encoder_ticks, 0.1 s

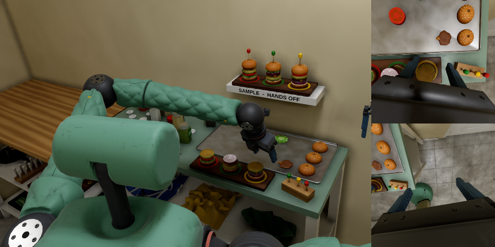R joints 144 87 -119 115 -77 112 -136, 548 -595 236, 0 0 -100, -26 -97 0, 110. L joints 107 9 -98 108 -98 71 -115, 642 -253 96, 33 -20 -92, -60 -80 -5, 68. Torso joints 533. Camera -365 -278 817, 83 24 -49, 21 -97 -12
3684,3043,699,3351,1169,3317,497,110,3264,2146,930,3278,932,2858,739,68,533

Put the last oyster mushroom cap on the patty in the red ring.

3684,3043,700,3352,1169,3317,498,110,3247,2125,935,3222,998,2870,604,68,533
